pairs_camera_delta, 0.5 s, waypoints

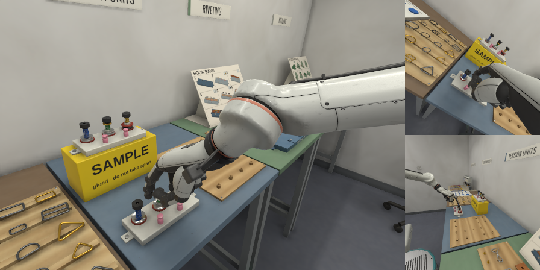R -50 167 498, -5 90 42, -74 -32 59, 0, tips 46 111 134, 39 158 171, 8 57 91, -14 54 84, -31 54 77. Camera 441, 5 -91 -42

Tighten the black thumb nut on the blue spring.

position x=+2 y=-23 z=-11 rotation rx=-0.1 ry=+0.1 rz=-0.4 thumb thumb_x=+1 thumb_y=+0 thumb_z=+0 index index_x=+1 index_y=-2 index_z=+1 middle middle_x=+0 middle_y=+0 middle_z=+0 ring ring_x=+0 ring_y=-1 ring_z=+0 little little_x=+0 little_y=+0 little_z=+0
